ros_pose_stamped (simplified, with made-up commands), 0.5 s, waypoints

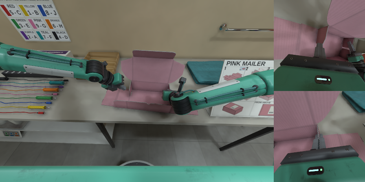R 553 -198 57, 84 -8 -53, -9 -100 0, 2. L 546 77 89, 33 -48 -81, -10 -87 47, 0. Base. Head 0 47. Camera 132 1 510, 68 0 -73, 0 -100 0
right_pose: {position: {x: 0.5531, y: -0.1979, z: 0.0566}, orientation: {x: 0.874, y: -0.040, z: 0.483, w: 0.023}}
right_gripper: {position: 0.0022}
left_pose: {position: {x: 0.5464, y: 0.0774, z: 0.0894}, orientation: {x: 0.952, y: -0.006, z: 0.174, w: 0.250}}
left_gripper: {position: 0.0000}
base: {forward: 0.0000, left: 0.0000, turn_left: 0.000}
head: {pan: 0.000, tilt: 0.819}

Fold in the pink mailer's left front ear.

right_pose: {position: {x: 0.5539, y: -0.1988, z: 0.0460}, orientation: {x: 0.878, y: -0.039, z: 0.477, w: 0.024}}
right_gripper: {position: 0.0000}
left_pose: {position: {x: 0.4513, y: 0.1138, z: 0.0945}, orientation: {x: 0.993, y: -0.058, z: 0.026, w: 0.101}}
base: {forward: 0.0000, left: 0.0001, turn_left: 0.000}
